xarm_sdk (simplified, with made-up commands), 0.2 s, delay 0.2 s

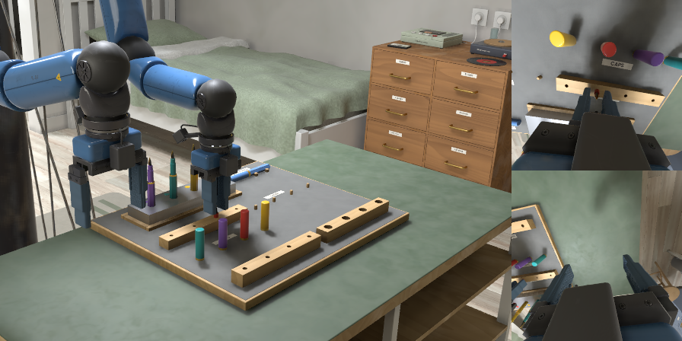R 611 -186 1015, 0 0 -100, 0 -100 0, 94. L 508 142 887, 0 0 -100, 0 -100 0, 24. Base. Camera 1453 -784 1474, -63 69 -36, 73 68 3
right.set_servo_cartesian([610.8, -186.5, 1014.8, -179.9, -0.1, 0.0])
right.set_gripper_position(850)
left.set_servo_cartesian([508.4, 141.8, 886.7, -179.9, -0.1, 0.1])
left.set_gripper_position(220)
base.move(0.0, 0.0, 0.0)

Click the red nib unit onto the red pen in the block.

right.set_servo_cartesian([611.0, -186.4, 1014.6, -179.9, 0.0, 0.0])
left.set_servo_cartesian([508.6, 141.5, 874.5, -179.9, -0.2, 0.0])
left.set_gripper_position(3)
